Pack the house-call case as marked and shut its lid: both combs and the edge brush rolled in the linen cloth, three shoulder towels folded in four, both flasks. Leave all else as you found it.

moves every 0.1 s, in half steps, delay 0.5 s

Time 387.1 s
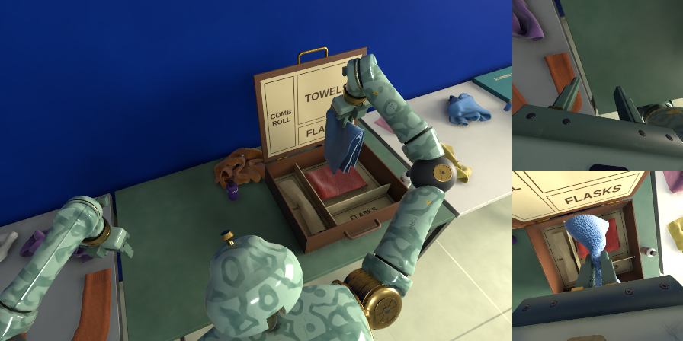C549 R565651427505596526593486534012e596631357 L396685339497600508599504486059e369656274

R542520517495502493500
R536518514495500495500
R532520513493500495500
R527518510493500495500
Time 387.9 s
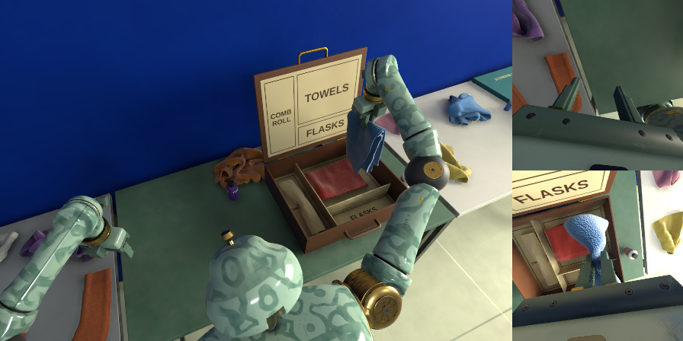C549 R585660435511598518592484535012e594634360 L396685339497600508599504486059e369656274

hold
hold
hold
hold
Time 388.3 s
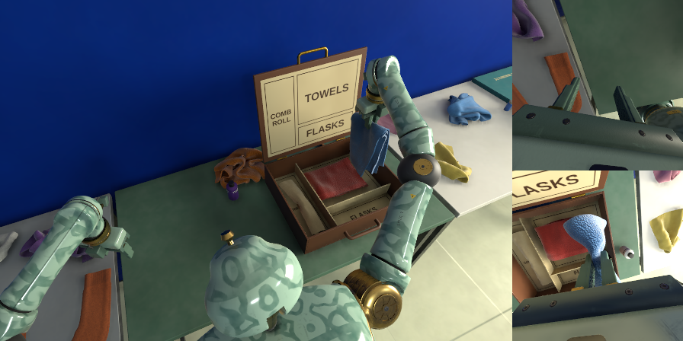C549 R589663437513598512592483536012e591635363 L397685339497600508599504486059e369656274

hold
hold
hold
hold
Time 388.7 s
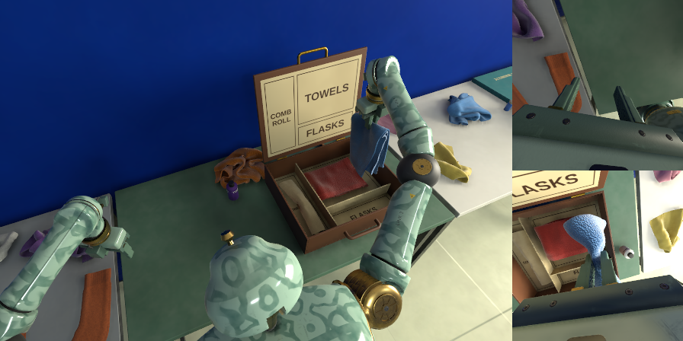C549 R589663437513598513592483536012e591635363 L396685339497600508599504486059e369656274

hold
hold
hold
hold
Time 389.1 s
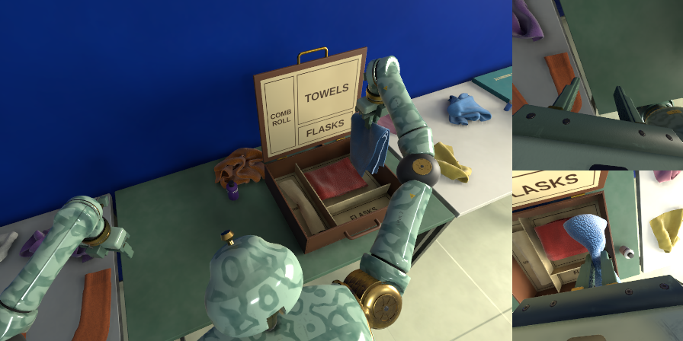C549 R589663437513598513592483536012e591635363 L396685339497600508599504486059e369656274

hold
hold
hold
R504504501500500498500
R508510503500498498500
